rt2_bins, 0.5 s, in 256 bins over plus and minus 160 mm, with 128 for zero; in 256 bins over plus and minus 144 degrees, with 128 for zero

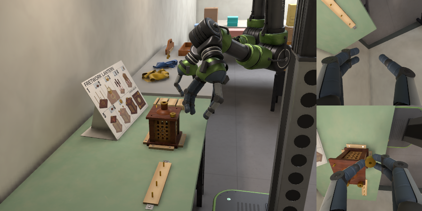R 377 63 973, 5 5 -100, -99 -13 -6, 16, tips 0 -16 144, 12 16 146, -12 17 146. L 271 558 1105, 25 43 -87, -78 62 9, 46, tips 0 32 146, 12 -31 146, -12 -31 147. Base. Camera 197 1335 1441, 22 -90 -38, -97 -23 -3

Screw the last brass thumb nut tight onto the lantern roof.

0 204 160 140 125 131 135 254 128 128 128 128 128 128 128 128 128 128 128 128 128 128 128 162 128 128 128 128 128 128 128 128 128 128 128 128
